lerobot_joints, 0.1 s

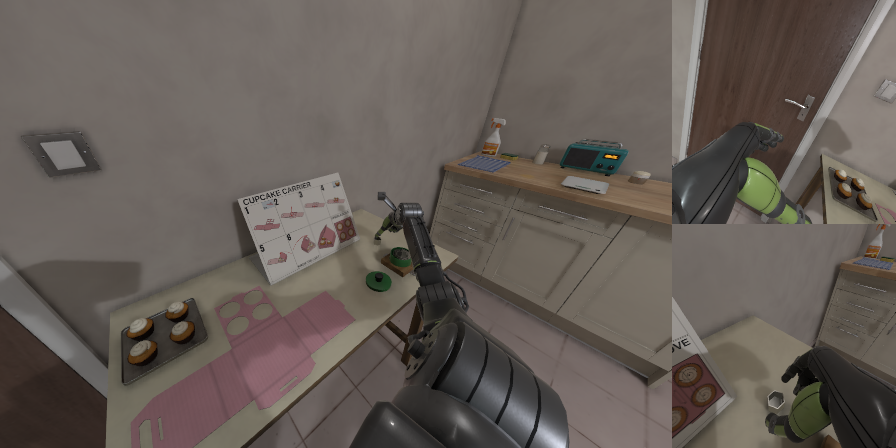R joints 16 52 39 62 28 -63 42, 416 -779 73, 51 9 -86, 16 -99 0, 30, tips 15 16 124, 15 77 126, 6 44 74, -10 40 66, -22 39 59. L joints 4 25 46 137 71 -86 50, 387 314 246, 46 -75 -46, -88 -44 -16, 96, tips 15 12 123, 21 -106 124, 4 -106 125, -13 -107 122, -28 -104 102. Torso joints 370. Base. Head -51 31. Camera 77 -72 562, 54 -67 -51, -78 -63 0
{"right_j1.pos": 16.2, "right_j2.pos": 51.7, "right_j3.pos": 38.8, "right_j4.pos": 62.4, "right_j5.pos": 28.2, "right_j6.pos": -62.8, "right_j7.pos": 42.4, "right_grip.pos": 31, "right_thumb_x.pos": 15.1, "right_thumb_y.pos": 15.8, "right_thumb_z.pos": 124.5, "right_index_x.pos": 14.9, "right_index_y.pos": 77.1, "right_index_z.pos": 125.8, "right_middle_x.pos": 6.5, "right_middle_y.pos": 43.6, "right_middle_z.pos": 73.8, "right_ring_x.pos": -9.7, "right_ring_y.pos": 39.9, "right_ring_z.pos": 65.9, "right_little_x.pos": -21.6, "right_little_y.pos": 39.3, "right_little_z.pos": 59.5, "left_j1.pos": 4.5, "left_j2.pos": 25.4, "left_j3.pos": 46.5, "left_j4.pos": 136.9, "left_j5.pos": 71.5, "left_j6.pos": -86.2, "left_j7.pos": 49.6, "left_grip.pos": 100, "left_thumb_x.pos": 15.1, "left_thumb_y.pos": 12.0, "left_thumb_z.pos": 123.1, "left_index_x.pos": 21.1, "left_index_y.pos": -105.7, "left_index_z.pos": 124.2, "left_middle_x.pos": 4.0, "left_middle_y.pos": -106.2, "left_middle_z.pos": 125.3, "left_ring_x.pos": -12.6, "left_ring_y.pos": -106.9, "left_ring_z.pos": 121.5, "left_little_x.pos": -28.2, "left_little_y.pos": -104.4, "left_little_z.pos": 102.2, "t1.pos": 369.6, "forward.pos": 0.0, "left.pos": 0.0, "turn_left.pos": 0.0, "pan.pos": -51.1, "tilt.pos": 30.8}

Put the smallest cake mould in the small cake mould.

{"right_j1.pos": 18.1, "right_j2.pos": 52.1, "right_j3.pos": 37.4, "right_j4.pos": 57.7, "right_j5.pos": 29.1, "right_j6.pos": -59.8, "right_j7.pos": 40.0, "right_grip.pos": 25, "right_thumb_x.pos": 15.1, "right_thumb_y.pos": 18.8, "right_thumb_z.pos": 124.5, "right_index_x.pos": 14.8, "right_index_y.pos": 75.1, "right_index_z.pos": 125.8, "right_middle_x.pos": 6.5, "right_middle_y.pos": 43.5, "right_middle_z.pos": 73.3, "right_ring_x.pos": -9.7, "right_ring_y.pos": 39.7, "right_ring_z.pos": 66.2, "right_little_x.pos": -20.7, "right_little_y.pos": 38.6, "right_little_z.pos": 59.5, "left_j1.pos": 4.5, "left_j2.pos": 25.4, "left_j3.pos": 46.4, "left_j4.pos": 136.9, "left_j5.pos": 71.4, "left_j6.pos": -86.2, "left_j7.pos": 49.7, "left_grip.pos": 100, "left_thumb_x.pos": 15.0, "left_thumb_y.pos": 12.0, "left_thumb_z.pos": 123.1, "left_index_x.pos": 21.1, "left_index_y.pos": -105.6, "left_index_z.pos": 124.2, "left_middle_x.pos": 4.0, "left_middle_y.pos": -106.2, "left_middle_z.pos": 125.3, "left_ring_x.pos": -12.6, "left_ring_y.pos": -106.9, "left_ring_z.pos": 121.5, "left_little_x.pos": -28.2, "left_little_y.pos": -104.4, "left_little_z.pos": 102.2, "t1.pos": 369.6, "forward.pos": 0.0, "left.pos": -0.1, "turn_left.pos": 0.0, "pan.pos": -51.1, "tilt.pos": 30.9}
